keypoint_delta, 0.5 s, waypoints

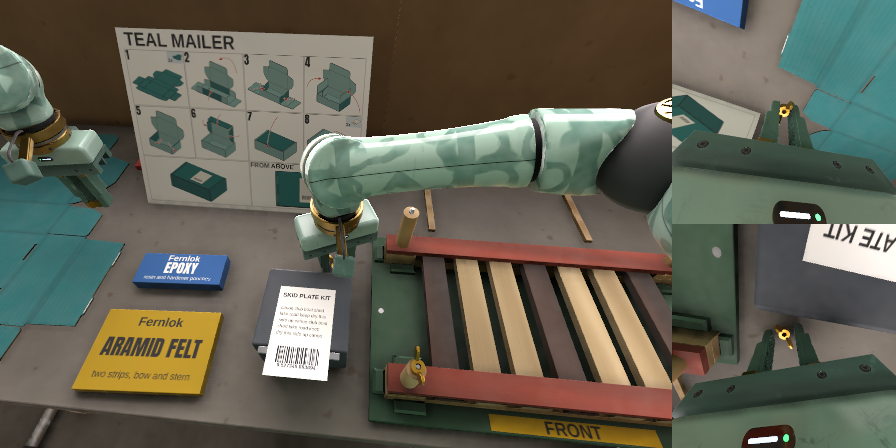R 0 456 272, 0 100 0, -95 -1 -32, 28. L -404 395 362, 0 100 -1, -100 0 -8, 13. Base. Head 5 52. Camera 1292, 0 79 62, 100 0 0

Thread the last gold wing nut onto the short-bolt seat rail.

R500503500 L500500500513500501487500499 B500500500
